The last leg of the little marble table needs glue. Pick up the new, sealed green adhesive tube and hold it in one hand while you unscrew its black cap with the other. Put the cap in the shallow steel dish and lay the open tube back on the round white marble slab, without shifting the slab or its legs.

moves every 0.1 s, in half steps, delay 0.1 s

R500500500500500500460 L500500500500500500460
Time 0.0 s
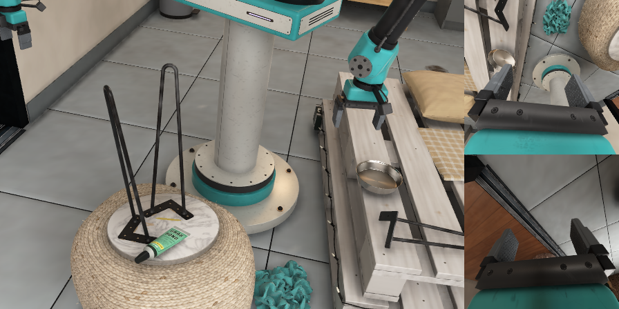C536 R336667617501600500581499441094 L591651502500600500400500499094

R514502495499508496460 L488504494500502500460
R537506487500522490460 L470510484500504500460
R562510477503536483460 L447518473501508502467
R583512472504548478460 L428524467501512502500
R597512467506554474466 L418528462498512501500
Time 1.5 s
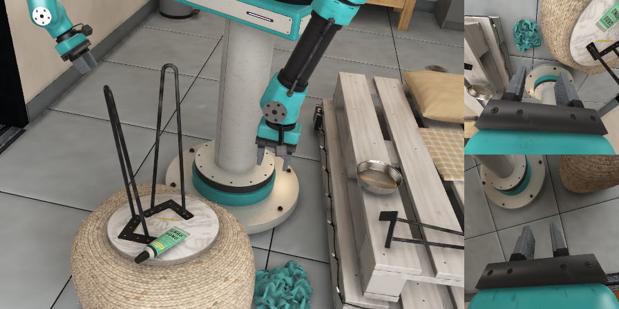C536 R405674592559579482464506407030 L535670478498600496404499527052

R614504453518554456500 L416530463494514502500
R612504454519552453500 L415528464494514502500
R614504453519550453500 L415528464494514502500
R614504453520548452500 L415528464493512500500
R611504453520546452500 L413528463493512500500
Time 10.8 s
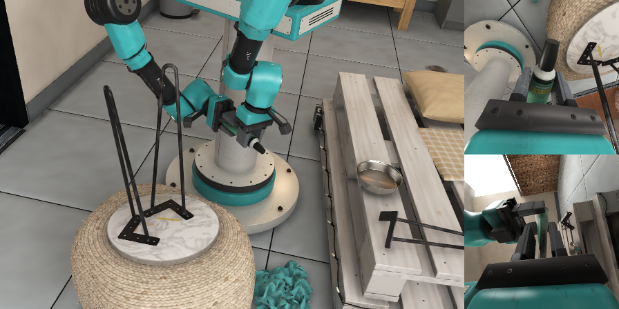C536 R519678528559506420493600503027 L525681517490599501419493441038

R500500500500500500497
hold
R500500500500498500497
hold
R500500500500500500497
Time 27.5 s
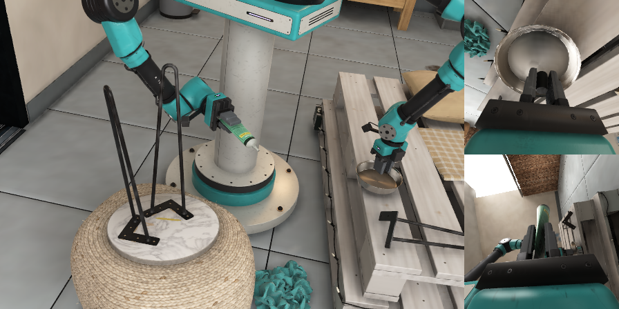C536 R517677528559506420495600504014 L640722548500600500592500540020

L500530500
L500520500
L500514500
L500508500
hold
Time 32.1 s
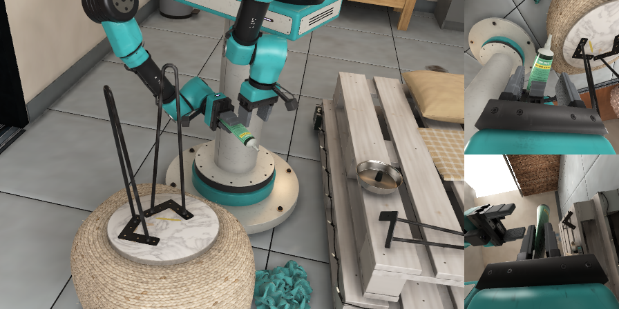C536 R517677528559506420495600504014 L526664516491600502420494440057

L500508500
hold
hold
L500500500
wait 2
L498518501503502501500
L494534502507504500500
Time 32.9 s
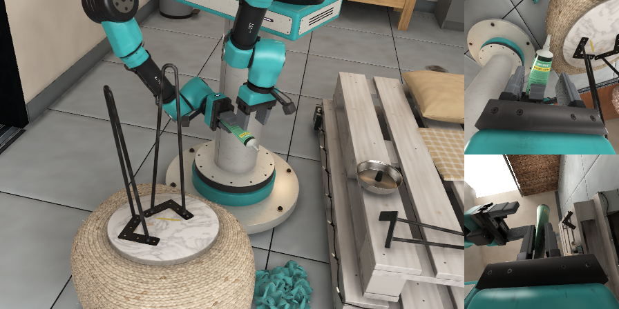C536 R517677528559506420495600504014 L526666516491600502420494441057

L494542502507504500500
L494540502506504498500
L495536503
L497530502503502501500
L497526502
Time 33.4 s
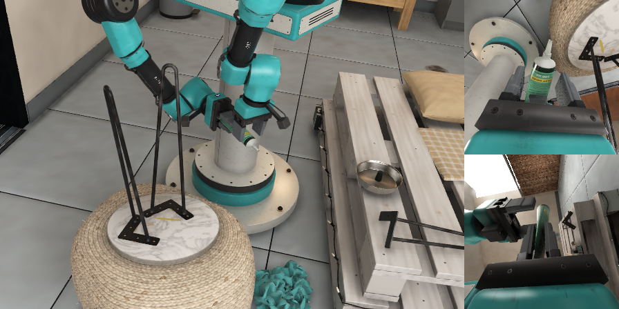C536 R517677528559506420495600504014 L524675517492599507418497443057

L498520501
L498512501
L500506500
hold
hold
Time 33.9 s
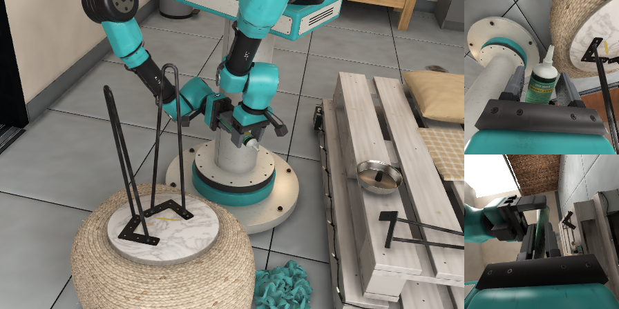C536 R517677528559506420495600504014 L524680517491599508417497444057

hold
L500500500500500500497
hold
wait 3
L500500500500500500497
hold
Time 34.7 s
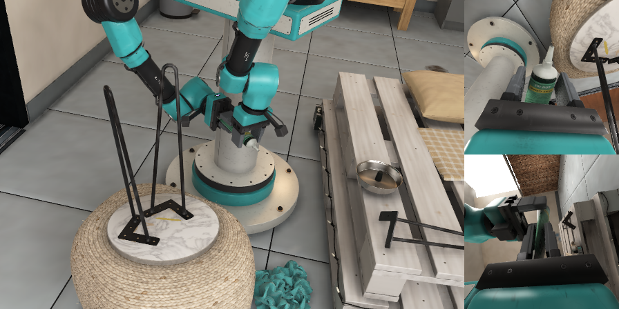C536 R517677528559506420495600504014 L524680517491599508417497444051

L500500500500500500497
hold
L500500500500500500497
hold
L500500500500500500497
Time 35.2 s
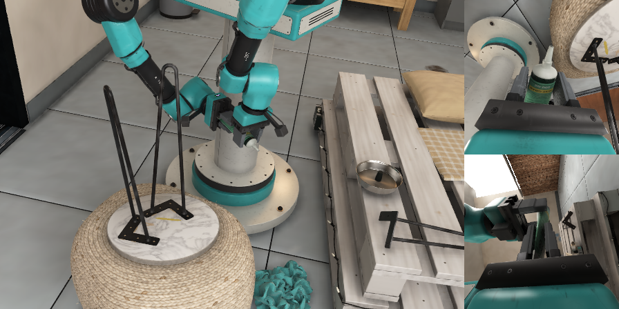C536 R517677528560506420495600504014 L524680517491599508417497444045

hold
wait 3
R500500500500500500520
hold
hold
L500498500500500500497
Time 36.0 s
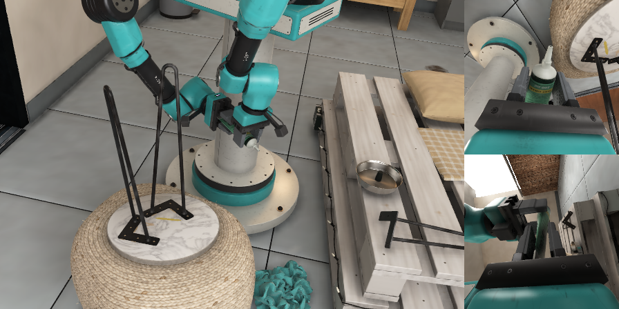C536 R517677528560506420495600504029 L524680517491599508417497444043

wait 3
L500500500500500500497
hold
hold
R496500505
R490498514
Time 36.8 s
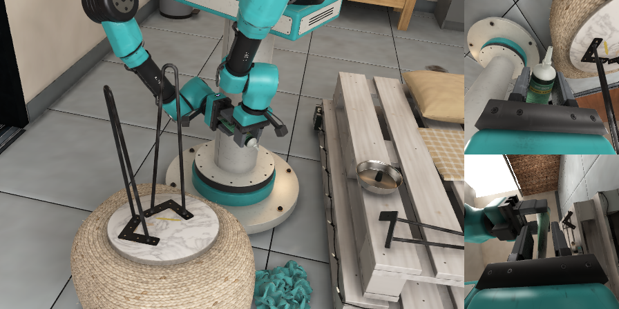C536 R517677528560506420495600504035 L524680517491599508417497444040

R476498531
R459496553
R449496564
R452496565
R463496552 L495502489497506499500
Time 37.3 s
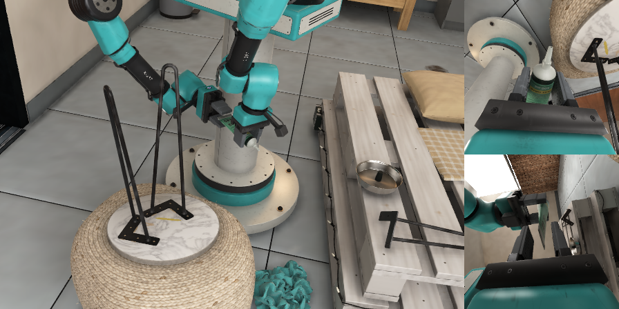C536 R509676539559506420495600504035 L524680517491599508417497444040

R472498537500500500500 L484506467494516499500
R482500522 L472510442489530498500
R491500511 L462516420483542497500
R498498504 L457518410482546498500
L456518411483548497500
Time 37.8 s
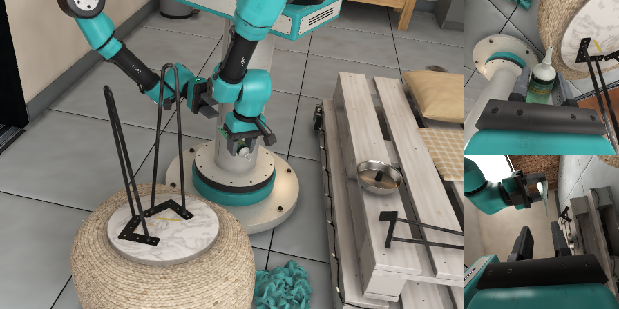C536 R502675548559506420495600503035 L518683506494600501408495462040

R500500500 L457516410484546494500
L458518407485546493500
L460520406485546493500
L456522404484548491500
L443520410486548490500
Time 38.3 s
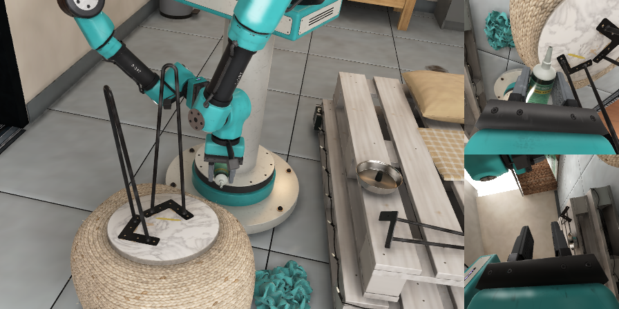C536 R502675548559506420495600503035 L506688481497599488400498505040

L423516420487548492500
L411520430490548492500
L409530442491544494500
L425548455493534497500
L454566469496518498500
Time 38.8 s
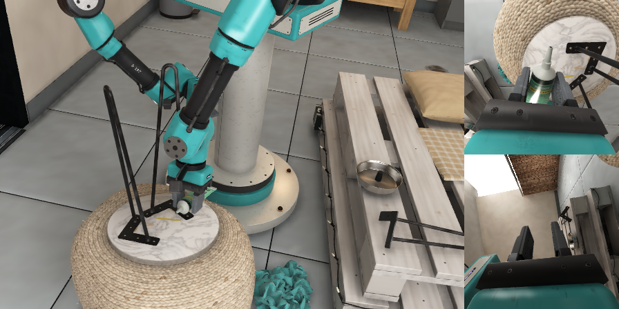C536 R502675548559506420495600504035 L485694460498597478412508546040

L481570479499508498500
L494554487
L500534493
L502516499
L500506500
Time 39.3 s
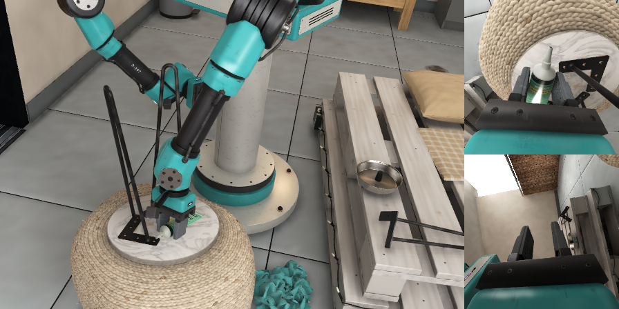C536 R502675548559506420495600504035 L479709454497597477416510553040

L500502500
hold
hold
hold
L501514497
L498528494
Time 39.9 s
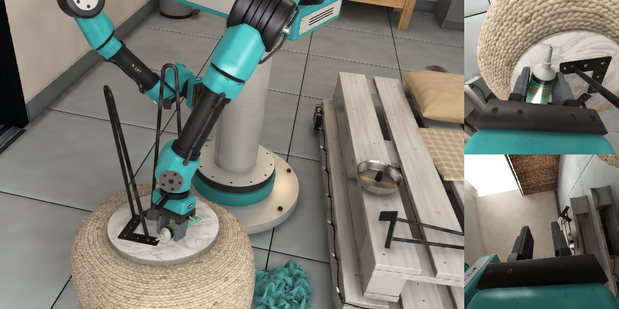C536 R502675548559506420495600503035 L479710454497597477416510553040

L500534493500502500500
L498532494
L498526494
L499522496
L501514494
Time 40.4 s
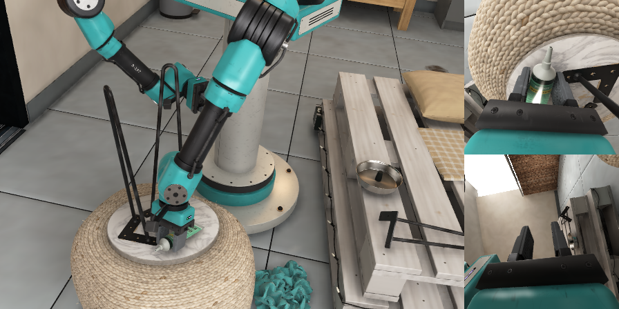C536 R502675548559506420495600504035 L478718453497597477417510554040

L502510499
L499504498
hold
hold
L500500500
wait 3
L500500500500500500512
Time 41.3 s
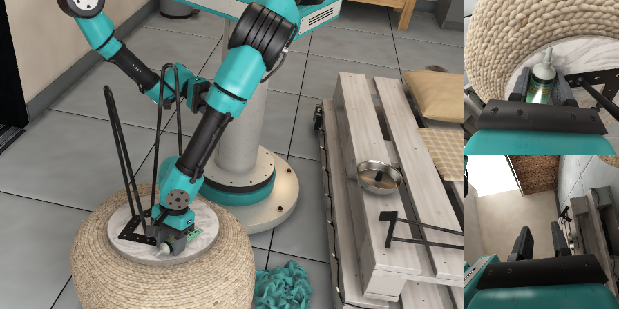C536 R502675548559506420495600503035 L479720452497597477417510554040

hold
hold
hold
hold
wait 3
L500496500
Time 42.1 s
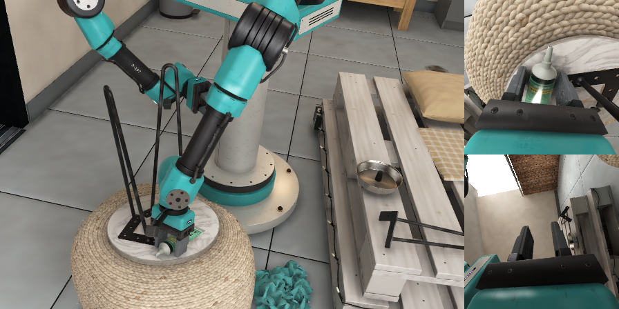C536 R502675548559506420495600503035 L479720452497597477417510554052

L499488503
L499474506
L502456511
L503440515
L503424518501500502500
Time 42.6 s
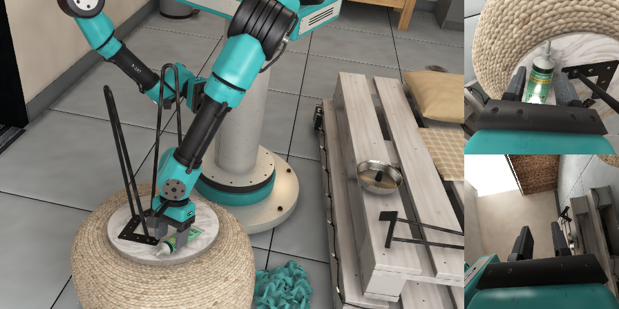C536 R502675548559506420495600503035 L479713454497597476417510554052

L504420519
L504426517
L501442516
L502462511
L502478506
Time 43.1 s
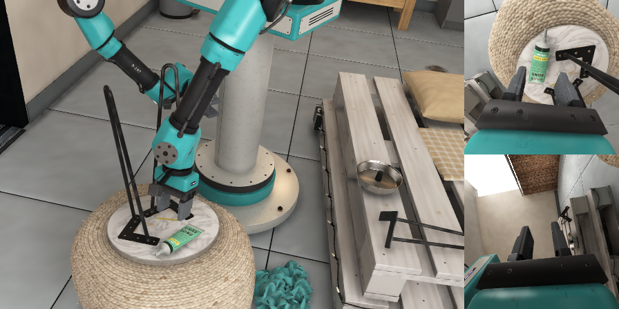C536 R502675548559506420495600503035 L480694458496597477417509554052

hold
hold
hold
hold
hold
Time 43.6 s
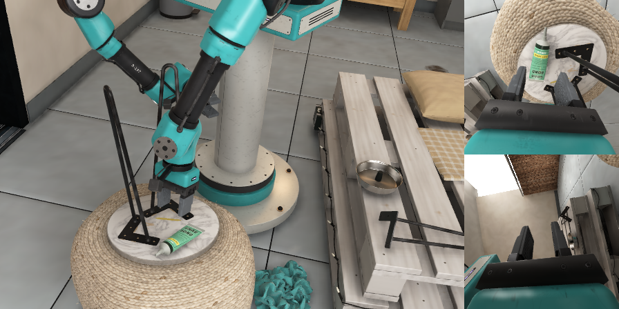C536 R502675548559506420495600503035 L480693459496597477416509554052

hold
hold
hold
hold
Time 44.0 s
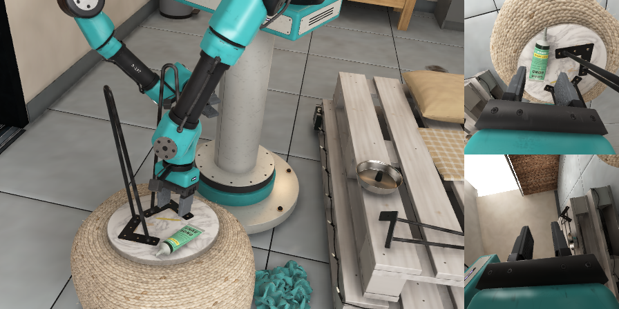C536 R502675548559506420495600503035 L480693459496597477416509554052

hold
hold
hold
hold
hold
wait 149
done
